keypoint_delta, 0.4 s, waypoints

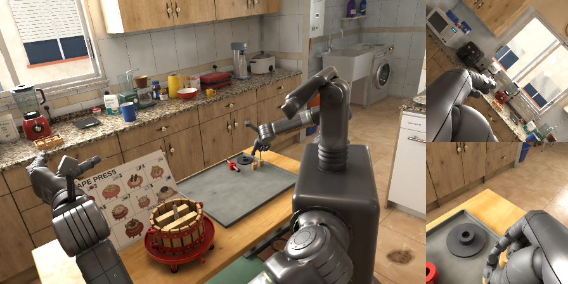R 146 690 1370, -44 87 24, 47 0 88, 6, tips 15 30 124, 16 59 126, 6 43 74, -10 40 66, -22 39 60. L -343 268 575, 1 -2 100, 99 16 0, 96, tips 15 12 123, 21 -106 124, 4 -106 125, -13 -107 122, -28 -104 102. Base. Camera 1622, -4 41 91, 100 10 0

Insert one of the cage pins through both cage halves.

R500500500503500505497500495t501510497i502490497m500500497r500500497l501500497 L500500500 B500500500
